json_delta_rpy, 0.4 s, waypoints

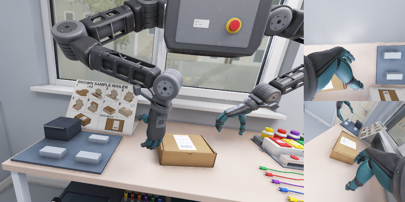R 9 -192 956, 0 0 -100, 12 99 0, 80, tips 15 0 125, 21 94 125, 4 95 125, -12 95 122. L -160 203 984, 68 47 -56, 47 31 83, 80, tips 15 1 124, 21 -94 125, 4 -94 126, -12 -95 122. Base. Camera -611 145 1230, 96 7 -27, 10 -99 9

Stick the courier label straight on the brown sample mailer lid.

{"done": true}
